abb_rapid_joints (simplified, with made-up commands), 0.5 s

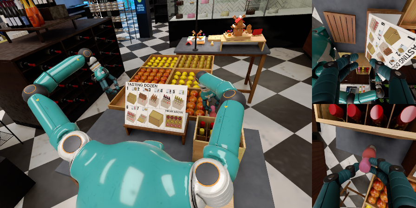R joints 104 37 -99 53 94 -87 -69, 621 -232 227, 8 -34 -94, -24 91 -34, 18, tips 0 -17 144, 12 19 147, -12 17 147. L joints 114 91 -90 88 -42 89 23, 435 316 427, 1 -49 -87, 100 1 1, 26, tips 0 22 146, 12 -21 147, -12 -21 147. Torso joints 485. Base. Camera -211 -205 902, 73 31 -61, 31 -94 -11
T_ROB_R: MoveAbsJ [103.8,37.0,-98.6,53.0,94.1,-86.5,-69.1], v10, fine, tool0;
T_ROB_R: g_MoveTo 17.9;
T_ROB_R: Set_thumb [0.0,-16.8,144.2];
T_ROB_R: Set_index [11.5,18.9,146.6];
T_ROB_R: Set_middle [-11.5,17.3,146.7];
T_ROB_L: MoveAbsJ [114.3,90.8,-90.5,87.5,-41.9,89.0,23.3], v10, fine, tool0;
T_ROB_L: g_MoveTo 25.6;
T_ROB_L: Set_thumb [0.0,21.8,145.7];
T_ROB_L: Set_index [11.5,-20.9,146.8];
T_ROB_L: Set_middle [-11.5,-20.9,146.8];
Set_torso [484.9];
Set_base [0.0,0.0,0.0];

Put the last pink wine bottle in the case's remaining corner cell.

T_ROB_R: MoveAbsJ [113.7,36.5,-97.6,45.6,100.4,-100.7,-63.5], v300, fine, tool0;
T_ROB_R: g_MoveTo 2.7;
T_ROB_R: Set_thumb [0.0,6.8,132.4];
T_ROB_R: Set_index [11.5,-2.9,136.7];
T_ROB_R: Set_middle [-11.5,-4.6,137.7];
T_ROB_L: MoveAbsJ [114.2,90.8,-90.5,87.5,-41.8,88.9,23.2], v10, fine, tool0;
T_ROB_L: g_MoveTo 25.9;
T_ROB_L: Set_thumb [0.0,21.7,145.8];
T_ROB_L: Set_index [11.5,-21.3,146.9];
T_ROB_L: Set_middle [-11.5,-21.3,146.8];
